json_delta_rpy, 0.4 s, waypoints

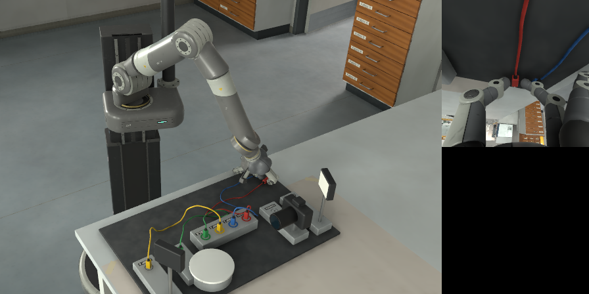R 329 462 33, -27 42 -87, -82 -57 -3, 21, tips 0 -23 176, 30 122 159, 0 21 178, -30 125 157. Base. Camera 1839 -154 1285, -79 23 -57, 25 97 4

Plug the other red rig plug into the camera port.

{"arm": {"position": {"x": 0.0, "y": -0.3, "z": -0.5}, "rotation": {"roll": 0.0, "pitch": 0.0, "yaw": -0.1}, "grip": 0.09, "thumb": {"thumb_x": 0.0, "thumb_y": 4.5, "thumb_z": 0.0}, "index": {"index_x": 0.0, "index_y": 3.0, "index_z": -2.0}, "middle": {"middle_x": 0.0, "middle_y": -3.6, "middle_z": -0.1}, "ring": {"ring_x": 0.0, "ring_y": 0.0, "ring_z": 0.2}}, "base": {"forward": 0.3, "left": 0.0, "turn_left": 0.0}}
